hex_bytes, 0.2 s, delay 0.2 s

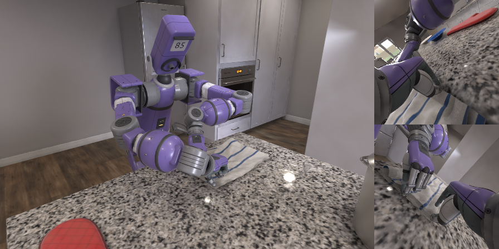R 93 446 665, 19 95 26, 57 -32 76, 13, tips 15 27 124, 15 67 125, 7 42 72, -10 40 66. L 21 458 735, 2 97 -23, -10 23 97, 0, tips 15 -36 124, 16 -56 125, 6 -44 74, -10 -40 66. Camera 476, -1 34 94, 100 2 0

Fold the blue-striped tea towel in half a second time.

7FA7F77F78177F4827DDE8008008008008008008018118128008008007FF800800800800800F33800800800800800800800800800800800800
